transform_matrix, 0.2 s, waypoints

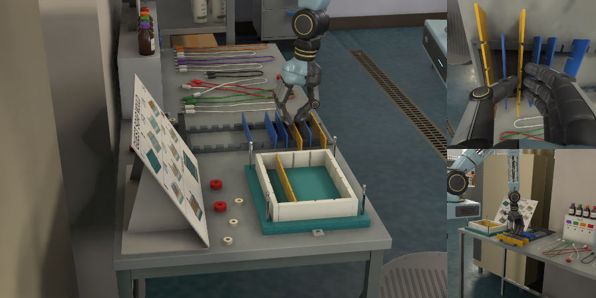R 543 14 947, 14 3 -99, 97 20 15, 7, tips 0 -16 176, 30 15 178, 0 14 178, -30 14 178. Base. Camera 570 1829 1736, 9 -89 -44, -100 -9 -2
matrix: -0.202 0.969 0.143 0.543 0.979 0.200 0.032 0.014 0.003 0.146 -0.989 0.947; gripper: 0.007; thumb: 0.000 -0.016 0.176; index: 0.030 0.015 0.178; middle: 0.000 0.014 0.178; ring: -0.030 0.014 0.178
base: 0.000 0.000 0.000

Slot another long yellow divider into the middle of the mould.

matrix: -0.210 0.966 0.149 0.543 0.978 0.208 0.027 0.014 -0.005 0.152 -0.988 0.934; index: 0.030 0.014 0.178; middle: 0.000 0.014 0.177
base: 0.001 0.000 0.000
